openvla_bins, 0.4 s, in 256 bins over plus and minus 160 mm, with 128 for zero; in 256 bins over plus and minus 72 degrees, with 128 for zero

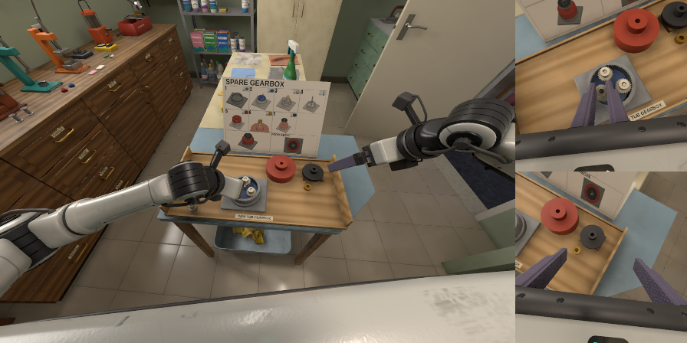R 281 -28 508, -15 15 98, 96 -23 18, 128. L -71 38 567, 21 8 97, 93 29 -22, 19. Base. Head -5 52. Camera 573, 0 -61 -79

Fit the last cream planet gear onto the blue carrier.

128 128 128 128 128 128 255 128 133 134 128 128 128 0 128 128 128 128 128
